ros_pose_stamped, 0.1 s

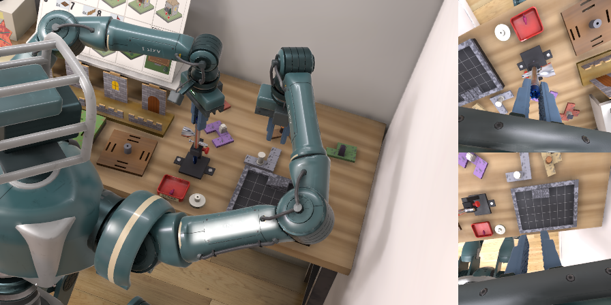R 412 -329 237, 0 0 -100, 26 -97 0, 20. L 416 -139 164, -1 0 -100, 46 89 0, 13. Base. Camera -487 -577 1234, 61 24 -76, 47 -88 10
right_pose: {position: {x: 0.4116, y: -0.3294, z: 0.2372}, orientation: {x: -0.991, y: -0.132, z: -0.003, w: 0.001}}
right_gripper: {position: 0.0197}
left_pose: {position: {x: 0.4159, y: -0.1386, z: 0.1642}, orientation: {x: -0.236, y: -0.972, z: -0.001, w: 0.003}}
left_gripper: {position: 0.0134}
base: {forward: 0.0000, left: 0.0000, turn_left: 0.000}

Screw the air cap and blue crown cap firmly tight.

right_pose: {position: {x: 0.4116, y: -0.3291, z: 0.2372}, orientation: {x: -0.991, y: -0.132, z: -0.003, w: 0.001}}
left_pose: {position: {x: 0.4150, y: -0.1383, z: 0.1632}, orientation: {x: -0.463, y: -0.887, z: 0.000, w: 0.003}}
left_gripper: {position: 0.0080}
base: {forward: -0.0002, left: 0.0000, turn_left: 0.000}
